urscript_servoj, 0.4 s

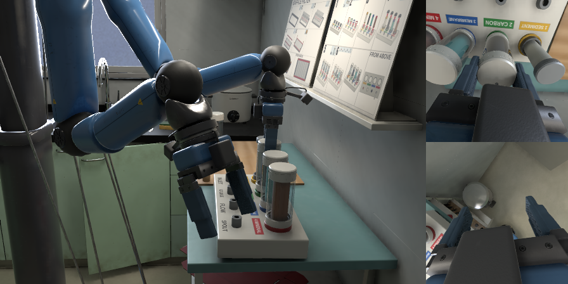R joints 42 -5 127 -1 -94 1, 377 -486 201, 34 -32 -88, -68 -73 0, 94. L joints -32 32 78 0 -110 -157, 531 -69 186, 0 0 -100, 15 99 0, 59. Torso joints 824. Base. Camera 310 -1028 486, 7 96 -28, 100 -7 2
servoj([0.7340, -0.0847, 2.2079, -0.0090, -1.6328, 0.0100]) # right
rq_move(0) # right
servoj([-0.5634, 0.5514, 1.3598, 0.0001, -1.9112, -2.7325]) # left
rq_move(95) # left
set_torso([0.824])
set_base([0.000, 0.000, 0.0000])

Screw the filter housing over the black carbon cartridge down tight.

servoj([-0.5633, 0.5516, 1.3585, 0.0003, -1.9109, -2.9333]) # left
rq_move(54) # left
set_base([0.000, 0.000, 0.0001])
